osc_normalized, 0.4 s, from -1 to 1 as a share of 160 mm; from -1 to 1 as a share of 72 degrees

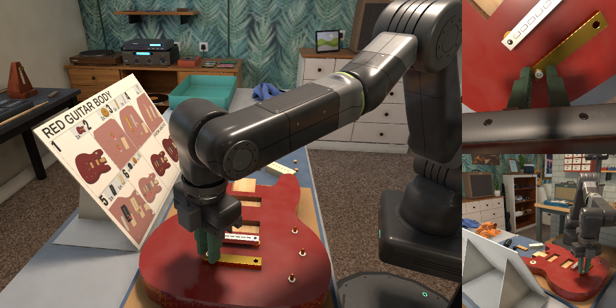R 490 486 83, 0 0 -100, -93 37 0, 18. Camera 307 824 471, 34 -82 -47, -92 -39 0

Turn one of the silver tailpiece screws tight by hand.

[0.000, 0.000, 0.000, -0.001, 0.001, 0.344, 0.68]
